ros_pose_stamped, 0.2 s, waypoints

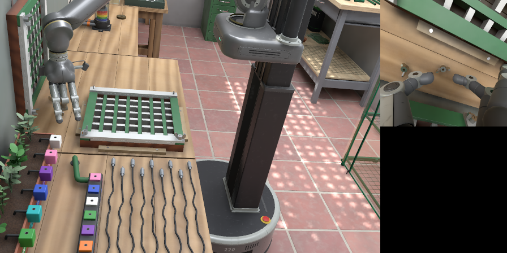R 713 178 825, -1 3 -100, -36 93 4, 39, tips 0 -33 158, 30 125 157, 0 30 160, -30 125 157. Base. Camera 484 1468 1600, -16 -83 -54, -99 10 13
pose: {position: {x: 0.7130, y: 0.1776, z: 0.8250}, orientation: {x: 0.184, y: -0.983, z: -0.018, w: 0.001}}
gripper: {position: 0.0393}
thumb: {thumb_x: 0.0000, thumb_y: -0.0327, thumb_z: 0.1578}
index: {index_x: 0.0303, index_y: 0.1246, index_z: 0.1570}
middle: {middle_x: 0.0000, middle_y: 0.0299, middle_z: 0.1596}
ring: {ring_x: -0.0303, ring_y: 0.1246, ring_z: 0.1568}
base: {forward: 0.0000, left: 0.0000, turn_left: 0.000}

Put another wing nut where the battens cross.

pose: {position: {x: 0.7128, y: 0.1784, z: 0.8163}, orientation: {x: 0.185, y: -0.983, z: -0.018, w: 0.001}}
gripper: {position: 0.0394}
thumb: {thumb_x: 0.0000, thumb_y: -0.0335, thumb_z: 0.1583}
index: {index_x: 0.0303, index_y: 0.1243, index_z: 0.1575}
ring: {ring_x: -0.0303, ring_y: 0.1238, ring_z: 0.1577}
base: {forward: -0.0001, left: 0.0000, turn_left: 0.000}
